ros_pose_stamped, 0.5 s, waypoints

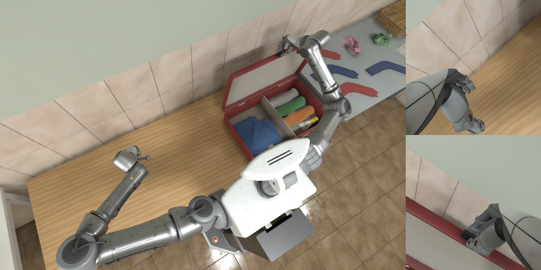R 630 -583 546, 17 10 -98, 98 -1 17, 6, tips 16 37 135, 25 59 135, 6 60 135, -11 60 131. L 482 376 410, -20 3 -98, -97 14 21, 74, tips 11 -6 134, 24 -96 135, 7 -96 135, -11 -96 131. Base. Camera 57 256 1459, 34 -20 -92, -49 -87 1
right_pose: {position: {x: 0.6297, y: -0.5828, z: 0.5463}, orientation: {x: 0.704, y: 0.703, z: 0.098, w: 0.026}}
right_gripper: {position: 0.0064}
right_thumb: {thumb_x: 0.0162, thumb_y: 0.0369, thumb_z: 0.1346}
right_index: {index_x: 0.0248, index_y: 0.0592, index_z: 0.1353}
right_middle: {middle_x: 0.0063, middle_y: 0.0597, middle_z: 0.1351}
right_ring: {ring_x: -0.0115, ring_y: 0.0601, ring_z: 0.1313}
left_pose: {position: {x: 0.4824, y: 0.3761, z: 0.4101}, orientation: {x: 0.652, y: -0.751, z: -0.078, w: 0.069}}
left_gripper: {position: 0.0738}
left_thumb: {thumb_x: 0.0113, thumb_y: -0.0061, thumb_z: 0.1338}
left_index: {index_x: 0.0244, index_y: -0.0961, index_z: 0.1351}
left_middle: {middle_x: 0.0065, middle_y: -0.0961, middle_z: 0.1349}
left_ring: {ring_x: -0.0114, ring_y: -0.0962, ring_z: 0.1312}
base: {forward: 0.0000, left: 0.0000, turn_left: 0.000}

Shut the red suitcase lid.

right_pose: {position: {x: 0.5659, y: -0.5822, z: 0.5423}, orientation: {x: 0.697, y: 0.699, z: 0.144, w: 0.074}}
right_gripper: {position: 0.0000}
right_thumb: {thumb_x: 0.0203, thumb_y: 0.0739, thumb_z: 0.1166}
right_index: {index_x: 0.0220, index_y: 0.0414, index_z: 0.1265}
right_middle: {middle_x: 0.0055, middle_y: 0.0509, middle_z: 0.1303}
right_ring: {ring_x: -0.0109, ring_y: 0.0543, ring_z: 0.1291}
left_pose: {position: {x: 0.4822, y: 0.3758, z: 0.4103}, orientation: {x: 0.652, y: -0.751, z: -0.078, w: 0.069}}
left_gripper: {position: 0.0736}
left_thumb: {thumb_x: 0.0110, thumb_y: -0.0057, thumb_z: 0.1336}
left_index: {index_x: 0.0246, index_y: -0.0962, index_z: 0.1347}
left_middle: {middle_x: 0.0072, middle_y: -0.0960, middle_z: 0.1350}
left_ring: {ring_x: -0.0113, ring_y: -0.0967, ring_z: 0.1317}
base: {forward: 0.0000, left: -0.0001, turn_left: 0.000}
